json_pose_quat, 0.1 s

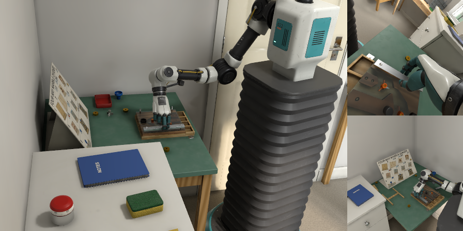R 441 -240 60, -2 -2 -100, 27 96 -3, 17, tips 15 29 125, 24 60 126, 7 61 125, -10 41 61, -22 40 55. Base. Camera 1178 1113 978, -44 -76 -49, -88 47 6
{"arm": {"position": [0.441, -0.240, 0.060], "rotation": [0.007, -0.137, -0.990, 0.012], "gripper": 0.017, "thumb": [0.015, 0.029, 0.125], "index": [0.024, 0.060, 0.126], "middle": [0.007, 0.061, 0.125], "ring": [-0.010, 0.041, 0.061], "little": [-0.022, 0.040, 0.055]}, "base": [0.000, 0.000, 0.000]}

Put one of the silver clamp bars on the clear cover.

{"arm": {"position": [0.441, -0.241, 0.058], "gripper": 0.002, "thumb": [0.016, 0.034, 0.124], "index": [0.023, 0.057, 0.125], "middle": [0.007, 0.060, 0.125]}, "base": [0.000, 0.000, -0.001]}
